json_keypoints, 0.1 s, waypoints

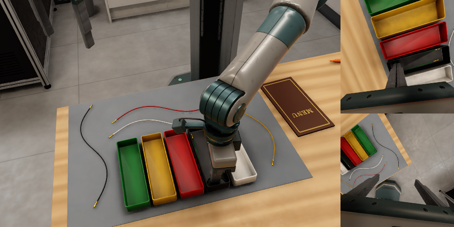R 716 -93 270, 0 0 -100, 0 -100 0, 128. L 795 360 24, 1 0 -100, -84 -53 -1, 1. Camera 1163 471 680, -57 -35 -74, -47 88 -6
{"right": {"points": [716.6, -93.1, 389.9, 716.3, -19.3, 269.8, 716.3, -167.3, 270.0]}, "left": {"points": [793.5, 359.4, 143.7, 785.7, 354.0, 23.6, 803.6, 365.4, 23.8]}}

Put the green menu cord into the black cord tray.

{"right": {"points": [716.5, -92.7, 390.0, 716.4, -18.8, 269.9, 716.4, -166.8, 270.1]}, "left": {"points": [793.4, 359.9, 143.3, 777.8, 349.7, 23.2, 811.1, 370.6, 23.5]}}
